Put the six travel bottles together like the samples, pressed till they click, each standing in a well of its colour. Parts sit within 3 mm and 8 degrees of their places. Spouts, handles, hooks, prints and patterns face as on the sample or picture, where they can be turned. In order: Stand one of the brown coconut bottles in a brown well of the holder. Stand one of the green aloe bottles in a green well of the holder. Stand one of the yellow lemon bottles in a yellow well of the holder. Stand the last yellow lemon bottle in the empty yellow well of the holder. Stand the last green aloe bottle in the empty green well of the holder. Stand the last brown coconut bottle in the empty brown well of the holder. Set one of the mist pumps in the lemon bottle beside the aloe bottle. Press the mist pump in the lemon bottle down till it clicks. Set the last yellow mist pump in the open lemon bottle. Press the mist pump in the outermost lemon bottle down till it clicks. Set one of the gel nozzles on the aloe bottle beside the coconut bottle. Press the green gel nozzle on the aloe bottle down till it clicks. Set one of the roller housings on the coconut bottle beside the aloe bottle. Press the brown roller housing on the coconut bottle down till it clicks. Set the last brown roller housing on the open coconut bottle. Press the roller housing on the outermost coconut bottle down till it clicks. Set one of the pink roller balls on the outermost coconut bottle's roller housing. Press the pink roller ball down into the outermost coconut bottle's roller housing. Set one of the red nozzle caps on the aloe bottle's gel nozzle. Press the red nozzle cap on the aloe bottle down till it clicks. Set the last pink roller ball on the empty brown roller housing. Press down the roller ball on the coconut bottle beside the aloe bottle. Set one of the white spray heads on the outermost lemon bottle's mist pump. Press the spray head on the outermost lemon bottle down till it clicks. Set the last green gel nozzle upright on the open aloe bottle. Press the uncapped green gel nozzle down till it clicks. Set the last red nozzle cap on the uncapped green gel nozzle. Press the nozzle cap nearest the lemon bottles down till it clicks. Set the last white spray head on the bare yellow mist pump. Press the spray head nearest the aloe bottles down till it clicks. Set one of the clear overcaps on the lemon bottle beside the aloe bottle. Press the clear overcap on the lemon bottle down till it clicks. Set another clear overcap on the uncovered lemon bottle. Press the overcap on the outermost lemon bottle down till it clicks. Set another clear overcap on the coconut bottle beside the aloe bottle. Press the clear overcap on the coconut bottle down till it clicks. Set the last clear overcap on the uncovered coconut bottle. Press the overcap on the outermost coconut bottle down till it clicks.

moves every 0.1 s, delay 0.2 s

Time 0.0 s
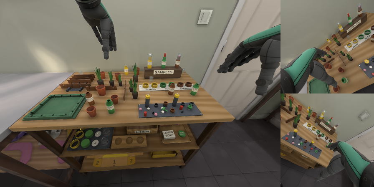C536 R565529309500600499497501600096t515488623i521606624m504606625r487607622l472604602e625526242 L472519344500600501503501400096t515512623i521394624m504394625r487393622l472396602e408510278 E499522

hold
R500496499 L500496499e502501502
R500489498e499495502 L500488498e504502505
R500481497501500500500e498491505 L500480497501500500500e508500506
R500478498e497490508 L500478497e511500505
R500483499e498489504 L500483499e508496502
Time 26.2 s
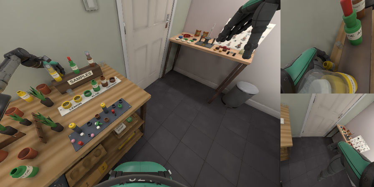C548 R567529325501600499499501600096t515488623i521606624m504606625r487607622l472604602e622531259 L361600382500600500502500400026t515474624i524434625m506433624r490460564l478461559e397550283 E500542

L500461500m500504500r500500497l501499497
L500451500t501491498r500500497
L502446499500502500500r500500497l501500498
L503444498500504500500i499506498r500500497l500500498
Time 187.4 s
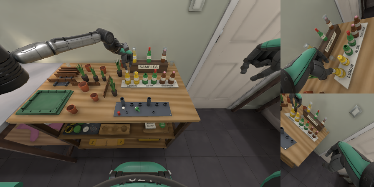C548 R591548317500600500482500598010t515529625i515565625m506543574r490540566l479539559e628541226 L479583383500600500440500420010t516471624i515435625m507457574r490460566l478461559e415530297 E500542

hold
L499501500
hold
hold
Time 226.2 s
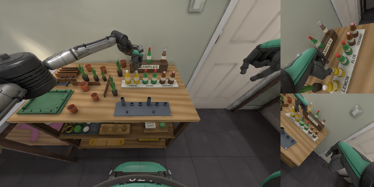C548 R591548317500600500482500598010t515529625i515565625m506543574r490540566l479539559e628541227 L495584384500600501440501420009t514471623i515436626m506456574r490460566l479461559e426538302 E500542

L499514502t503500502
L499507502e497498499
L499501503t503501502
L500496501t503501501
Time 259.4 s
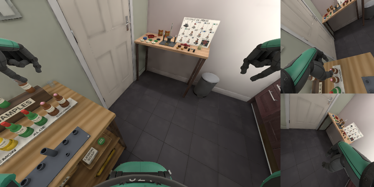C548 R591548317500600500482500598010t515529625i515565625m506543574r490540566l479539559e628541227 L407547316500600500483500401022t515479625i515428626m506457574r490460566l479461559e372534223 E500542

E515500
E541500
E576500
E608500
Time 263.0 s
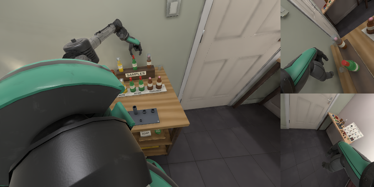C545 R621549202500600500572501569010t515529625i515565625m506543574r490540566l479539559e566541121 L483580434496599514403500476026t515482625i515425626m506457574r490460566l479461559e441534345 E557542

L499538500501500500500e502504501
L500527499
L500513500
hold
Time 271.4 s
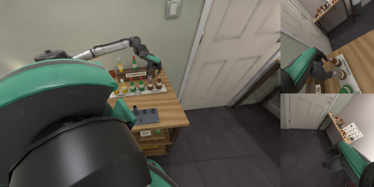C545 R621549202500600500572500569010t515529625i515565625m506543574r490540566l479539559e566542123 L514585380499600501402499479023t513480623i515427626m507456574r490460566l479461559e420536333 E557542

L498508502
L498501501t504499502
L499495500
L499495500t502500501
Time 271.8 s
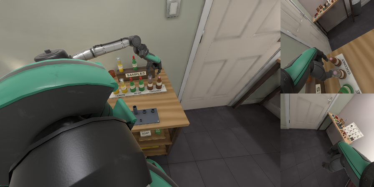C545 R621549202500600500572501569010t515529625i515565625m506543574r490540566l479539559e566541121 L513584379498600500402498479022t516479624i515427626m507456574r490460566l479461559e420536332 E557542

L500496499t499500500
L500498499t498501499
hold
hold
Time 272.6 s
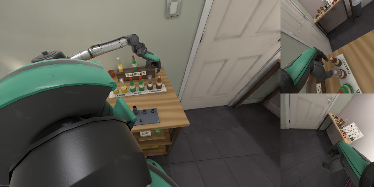C545 R621549202500600499572501569010t515529625i515565625m506543574r490540566l479539559e566541121 L510583378500600500402500479022t515479624i515427626m507456574r490460566l479461559e417537329 E557542

L491504497
L497509499
L500511500
L500511500
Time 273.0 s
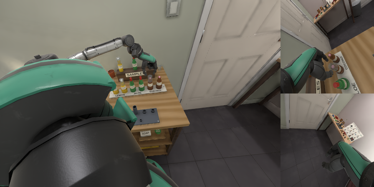C545 R621548202500600500572500569010t515529625i515565625m506543574r490540566l479539559e566541121 L506584377500600500402500479022t515479624i515427626m507456574r490460566l479461559e414538326 E557542

L500509500
L500507500
hold
hold
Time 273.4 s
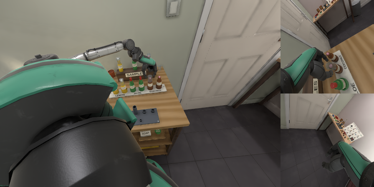C545 R621549202500600500572501569010t515529625i515565625m506543574r490540566l479539559e566541121 L506588377500600500402500479022t515479624i515427626m507456574r490460566l479461559e414538326 E557542

hold
Lt500495500i500505500
hold
Lt500495500i500505500
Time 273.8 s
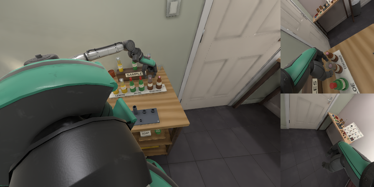C545 R621549202500600500572501569010t515529625i515565625m506543574r490540566l479539559e566541121 L506588377500600500402500479021t515478624i515429626m507456574r490460566l479461559e414538326 E557542

Lt500496500i500505500m499500501
Lt500496500
Lt500496499i500505499m499500500
Lt501493498i501507498m500500497r500500497l500500498
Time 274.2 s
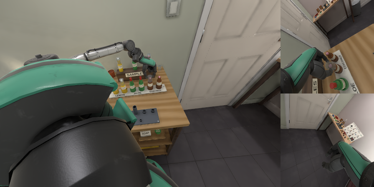C545 R621549202500600500572501569010t515529625i515565625m506543574r490540566l479539559e566541121 L506588377500600500402500479014t515474625i515433626m506457574r490460566l479461559e414538326 E557542

Ll501500497
L500500500500504500500t501491498i501509498m501500497r500500497
L500500499500511500500t500491498m500500497r500500497l501499497
L500499500500512499500m500500497
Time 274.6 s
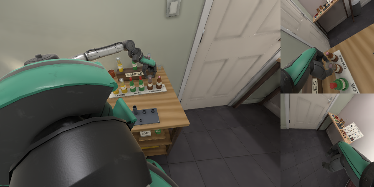C545 R621549202500600500572501569010t515529625i515565625m506543574r490540566l479539559e566541121 L506588377500600500401500484013t515473624i515434626m506456571r490460562l479461556e415538326 E557542

Li501508498m500500497r500500497l500500498
L500500500m500500497l500499498
hold
Lm500499497r499499498
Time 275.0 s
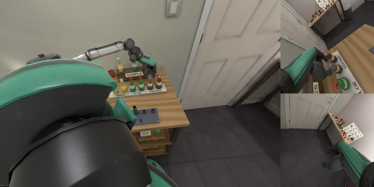C545 R621549202500600500572501569010t515529625i515565625m506543574r490540566l479539559e566541121 L506588377501600500400501492013t515473624i515434626m506456567r491460559l479460554e416538327 E557542

hold
hold
L499500500500500501500
Lt502492498r500498499l500499499
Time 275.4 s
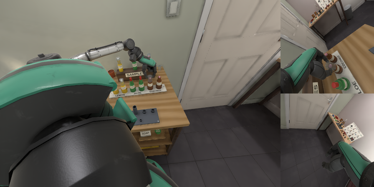C545 R621549202500600500572501569010t515529625i515565625m506543574r490540566l479539559e566541121 L506588377501600500400501492014t515473624i515434626m506455564r490459558l479459553e416538327 E557542

hold
hold
hold
Lt500494499i500506499
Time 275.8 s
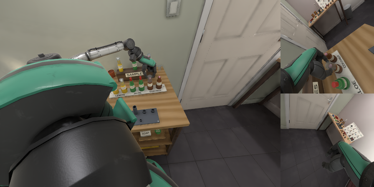C545 R621549202500600500572501569010t515529625i515565625m506543574r490540566l479539559e566541121 L506588377500600500400500492014t515473624i515434626m506455564r490457557l478458552e416538328 E557542

L500499499t500498500i500502500
Lt500501500i500499500
L500496500t500501500
L500486502500499500500t500502500i500498500
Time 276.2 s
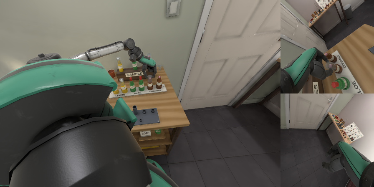C545 R621549202500600500572501569010t515529625i515565625m506543574r490540566l479539559e566541121 L506588376500600500400500492015t515474624i515433626m506455564r490457557l478458552e416538327 E557542

L502475505500497500500t500502500i500498500
L507472517500491500500t500505500i500494500m500500502r500501501l500501501
L513474531500484500500t500506500i500493500m500501505r500502503l500502504
L517479539500481500500m500501507r500502504l500501503
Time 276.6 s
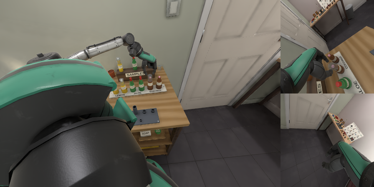C545 R621549202500600500572500569010t515529625i515565625m506543574r490540566l479539559e566541121 L508578382500600500402500483022t515478624i515428626m506455565r490458558l478459553e417537329 E557542

L518483541500480500500m500500506r500502504l500500503
L518486543501480500500m500500504r500500505l500500503
L518489543501481500500m500500503r500500504l500500502
L518492543501481500500r500500502l500500502
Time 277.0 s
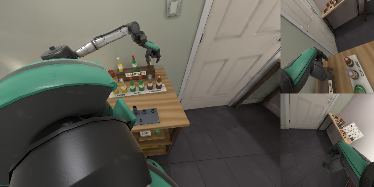C545 R621549202500600500572501569010t515529625i515565625m506543574r490540566l479539559e566541121 L516571399500600499411500455026t515482624i515424626m506456573r490460564l478460557e427534337 E557542

L518497544501480500500r500500502l501500501
L519502544501480500500r500500501
L518508544501480500500l501501501e538493515
L517517541501480500500e538494511
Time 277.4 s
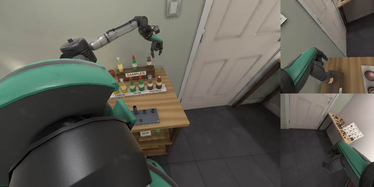C545 R621549202500600500572501569010t515529625i515565625m506543574r490540566l479539559e566541121 L522570416501600499424500435027t515482624i515424626m506456574r490460566l479460558e442532345 E557542

L515524537502481500500
L512534530501481501500
L509540524501480501500
L506541516501480500500
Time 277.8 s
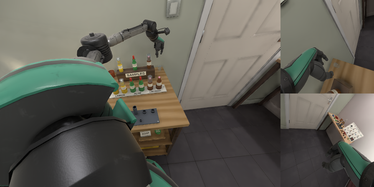C545 R621549202500600500572501569010t515529625i515565625m506543574r490540566l479539559e566542121 L529580431501600499446499416027t515482624i515424626m506456574r490460566l479461559e459532349 E557542

L503538510502481500500
L500531505501481500500
L499523502501482500500
L499513501501488500500
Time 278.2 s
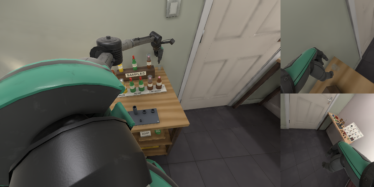C545 R621549202500600500572501569010t515529625i515565625m506543574r490540566l479539559e566542121 L531595436501600499472500404027t515482624i515424626m506456574r490460566l479461559e467536350 E557542

hold
hold
hold
L501505499500500501500
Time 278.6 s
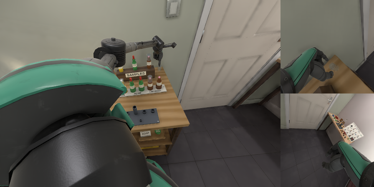C545 R621549202500600500572501569010t515529625i515565625m506543574r490540566l479539559e566542121 L531599437501600500482501402027t515482624i515424626m506456574r490460566l479461559e469537350 E557542

L502511500
L502514500e506502500
L500513500e505500501
L499511500e503502500
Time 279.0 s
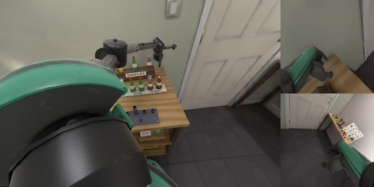C545 R621549202500600500572501569010t515529625i515565625m506543574r490540566l479539559e566541121 L531603436500600500482500402027t515482624i515424626m506456574r490460566l479461559e471538350 E557542

L500508500
hold
hold
hold
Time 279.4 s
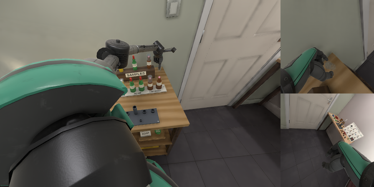C545 R621549202500600500572501569010t515529625i515565625m506543574r490540566l479539559e566541121 L531606436500600500482500402027t515482624i515424626m506456574r490460566l479461559e472539350 E557542

hold
Lt500497500i500505500
Lt500491500i500510500
Lt500489500i500507500
Lt500496500i500507499
Lt500496500
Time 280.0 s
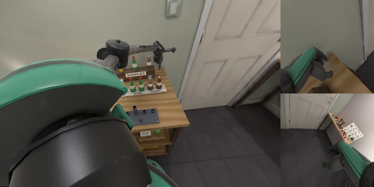C545 R621549202500600500572501569010t515529625i515565625m506543574r490540566l479539559e566541121 L531606436500600500482500402018t515476624i515431626m506456574r490460566l479461559e472539350 E557542

Lt500498499i500506499
Lt501493498i501509498m500500497r500500497l500500498
Lt501493498
L500498499499501500500t501492498m500500497r500500497l501500497
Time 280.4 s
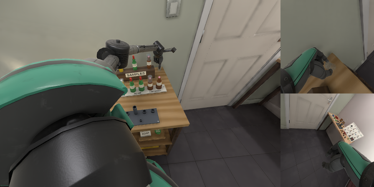C545 R621549202500600500572501569010t515529625i515565625m506543574r490540566l479539559e566541121 L531606436500600500482500402014t515474624i515434626m507456573r490460565l479461559e472539350 E557542

L499488497500504500500m500500497r500500497
L499476494500508500500m500500497r500500497l501499498
L497468484500512500500m500500497r500500497l500500498
L495465473500515500500
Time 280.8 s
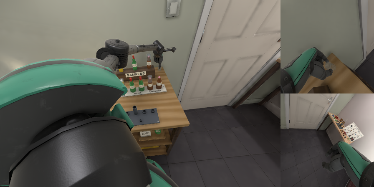C545 R621549202500600500572501569010t515529625i515565625m506543574r490540566l479539559e566541121 L531603436500600500478500402013t515474624i515435625m507456570r490460562l479461556e468537350 E557542

L493468464500516500500t500493499m500500497r500499498l500499498
L493473459500516500500
L493477456499517500500
L492480455499517500500t500492498m500499499r499499499l500499499
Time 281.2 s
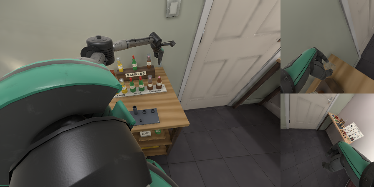C545 R621549202500600500572501569010t515529625i515565625m506543574r490540566l479539559e566541121 L529588421500600501455501410014t515474624i515435625m507456566r490460559l479459553e450533348 E557542

L492482454499517500500
L492485453499516500500
L493487453499516500500
L492489453499517501500
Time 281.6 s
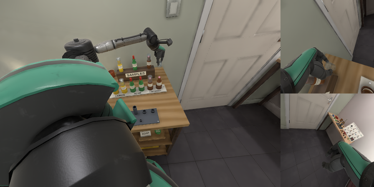C545 R621549202500600500572501569010t515529625i515565625m506543574r490540566l479539559e566541121 L526581404500600502437502422014t515474624i515435625m507455565r490459558l478458552e435534342 E557542

L493491456499517501500
L494495461498517500500e482506488
L495500471498517500500e487506490
L497504480499515500500e491504494
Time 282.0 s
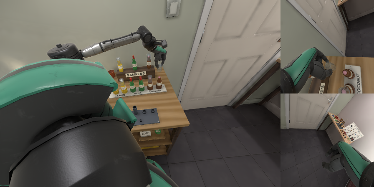C545 R621549202500600500572501569010t515529625i515565625m506543574r490540566l479539559e566542121 L523577385500600502421501439014t515474624i515435625m507455565r490459558l478458552e425535336 E557542

L499502490499510500500e495501497
hold
hold
hold
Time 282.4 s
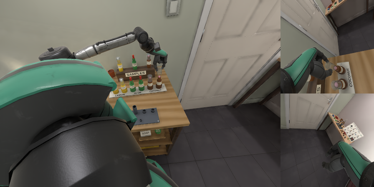C545 R621548202500600500572501569010t515529625i515565625m506543574r490540566l479539559e566541121 L521577378500600501411501455014t514474624i515435625m507455565r490459558l478458552e423535334 E557542

L501501500
L501503500
L501504499
L501503499
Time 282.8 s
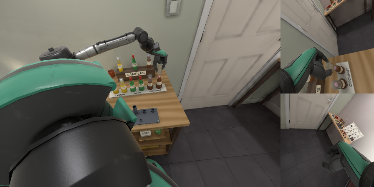C545 R621548202500600500572501569010t515529625i515565625m506543574r490540566l479539559e566541121 L522577378500600500411500455014t514474624i515435625m507455565r490459558l478458552e423535334 E557542

L501505500
L500508500
L499513500
L499516500
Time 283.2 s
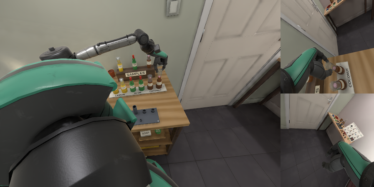C545 R621548202500600500572501569010t515529625i515565625m506543574r490540566l479539559e566541121 L522580378500600500411500455014t514474624i515435625m507455565r490459558l478458552e423535334 E557542

L500515500
L500511500
L500509500
L500506500
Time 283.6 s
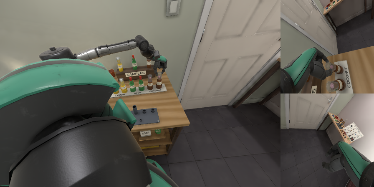C545 R621548202500600500572501569010t515529625i515565625m506543574r490540566l479539559e566541121 L522586378500600500411500455014t514474624i515435625m507455565r490459558l478458552e423535334 E557542

L500503500
hold
hold
Lt501496499i501504499
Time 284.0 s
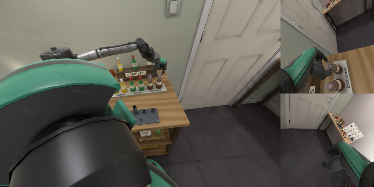C545 R621548202500600500572501569010t515529625i515565625m506543574r490540566l479539559e566541121 L522587378500600500411500455014t514474624i515434625m507455565r490459558l478458552e423535334 E557542

L500499500t500501500i500501500
L500498500i500499500
L500497500t500501500i500498500
L500493499t500502500i500498500
L500489499t500503500i500497500
L500487500t500504500i500495500m500501504r500500502l500501502
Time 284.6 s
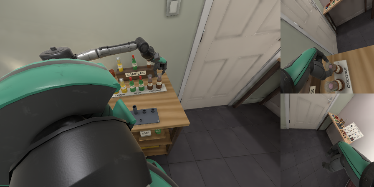C545 R621548202500600500572501569010t515529625i515565625m506543574r490540566l479539559e566541121 L522586378500600500411500455017t514476624i515432626m507455565r490459558l478458552e423535334 E557542

L501487501t500502500m500501506r500501504l501503503
L505491504m499501507l501502503
L510495506t501500500m499500505l500500502
L512499508m500500502r500500502l500500502
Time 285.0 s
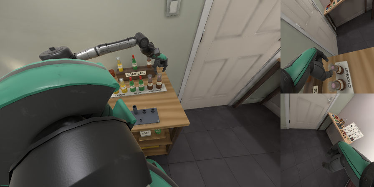C545 R621548202500600500572501569010t515529625i515565625m506543574r490540566l479539559e566541121 L523581379500600500411500455022t514479624i515427626m506457572r490460562l479461555e424535335 E557542

L512503508m500500502r500500502
L507506505r500500502l500500502
L502507501r500500502
L500508500r500500502l500500502
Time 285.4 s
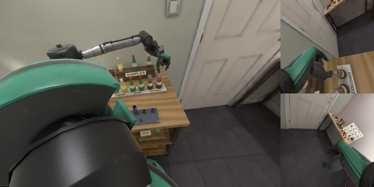C545 R621548202500600500572501569010t515529625i515565625m506543574r490540566l479539559e566541121 L527582381500600500411500455022t515479624i515427626m506457574r490460564l478461557e428534338 E557542

L500509500r500500502
L499513500l501500501
L499517500
L499520501
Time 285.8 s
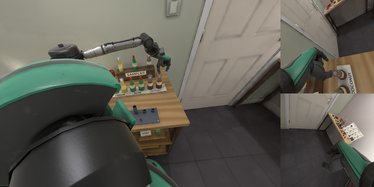C545 R621548202500600500572500569010t515529625i515565625m506543574r490540566l479539559e566541122 L528583382501600501411501455022t515479624i515427626m506457574r490460566l478461559e429535339 E557542

L499522501t501500501
L498523502
L498522502t503500502
L498516502
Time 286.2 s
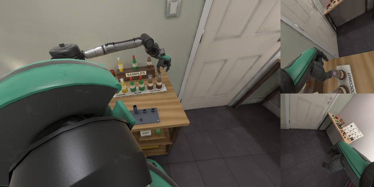C545 R621548202500600500572500569010t515529625i515565625m506543574r490540566l479539559e566541123 L528584382500600500411500455022t513479623i515427626m506457574r490460566l479460559e430535340 E557542

L498509503
L498502503t504501502
L499496501
L499496500
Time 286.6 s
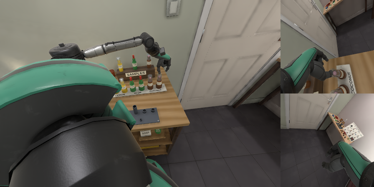C545 R621548202500600500572501569010t515529625i515565625m506543574r490540566l479539559e566541121 L527583382499600500411499455022t515479625i515427626m506457574r490460566l479460559e429534339 E557542

hold
Lt499500499
L500499500t498500499
hold
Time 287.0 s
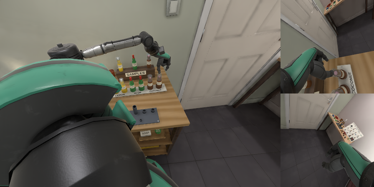C545 R621548202500600500572500569010t515529625i515565625m506543574r490540566l479539559e566541121 L527582381500600500411500455022t516479625i515427626m506457574r490460566l479460559e428534338 E557542

hold
L499487497t500505500i500496500
L498473493t500510500i500490500
L497461489t500515500i500485500
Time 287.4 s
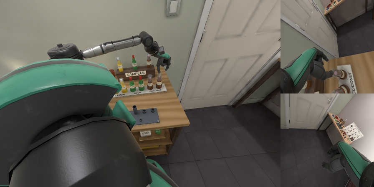C545 R621548202500600499572501569010t515529625i515565625m506543574r490540566l479539559e566541121 L527580381500600500411500455024t515480625i515426626m506457574r490460566l479460559e428534338 E557542

L496456485t500514500i500486500
L496457484
L496463484499501500500
L496474487
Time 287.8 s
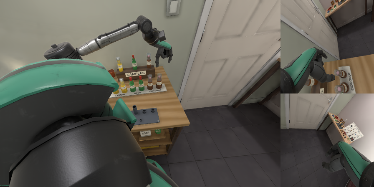C545 R621548202500600500572501569010t515529625i515565625m506543574r490540566l479539559e566541121 L526563375500600501411501455049t515496625i515409626m506457574r490460566l479460559e426533337 E557542

L497484490
L498493495
hold
hold
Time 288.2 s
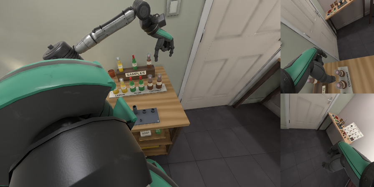C545 R621548202500600500572501569010t515529625i515565625m506543574r490540566l479539559e566541121 L524555371501600500411501455050t515498625i515409626m506457574r490460566l479460559e426533337 E557542

hold
hold
hold
hold
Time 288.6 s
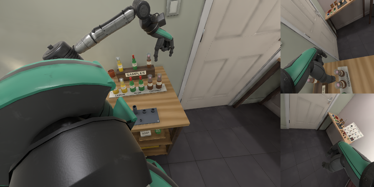C545 R621548202500600500572501569010t515529625i515565625m506543574r490540566l479539559e566541121 L524555371500600500411500455050t515498625i515409626m506457574r490460566l479460559e426533336 E557542

hold
hold
hold
hold
